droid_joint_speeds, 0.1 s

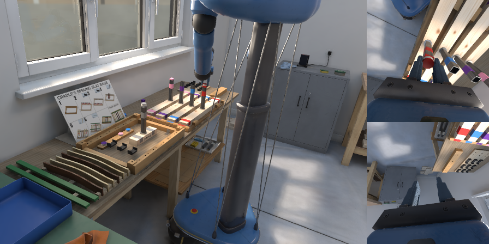R joints 40 1 140 0 -106 1, 385 -473 363, 44 -38 -81, 65 76 0, 44. L joints -42 30 79 0 -109 -4, 472 -133 229, 0 0 -100, 71 70 0, 28. Torso joints 790. Base. Camera -1047 1047 790, 76 -51 -41, -53 -84 7

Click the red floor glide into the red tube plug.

[0.00, 0.02, -0.03, 0.00, 0.00, 0.00, 0.54, 0.01, -0.03, -0.10, 0.00, 0.12, -0.01, 1.00, -0.001, 0.000, 0.000, 0.00]
